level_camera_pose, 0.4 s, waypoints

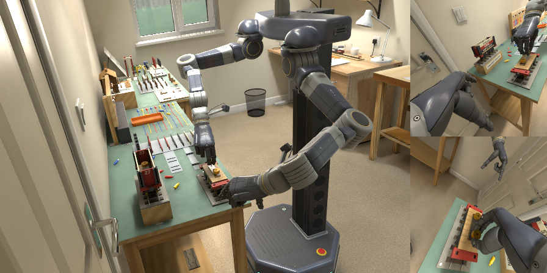R -47 611 1059, 0 100 0, 10 0 -100, 17, tips 15 30 124, 24 62 126, 6 61 125, -10 43 56, -22 41 51. L 38 577 748, -15 92 36, 94 25 -22, 72, tips 15 12 123, 15 -106 123, 6 -43 75, -10 -40 66, -21 -39 60. Base. Camera 719, -5 43 90, 99 11 0
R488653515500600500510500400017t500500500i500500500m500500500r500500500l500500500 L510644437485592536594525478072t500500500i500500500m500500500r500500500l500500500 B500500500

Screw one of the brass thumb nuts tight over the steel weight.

R488655515500600500510500400002t501511497i499493498m500495498l501499501 Li501500500l501500499
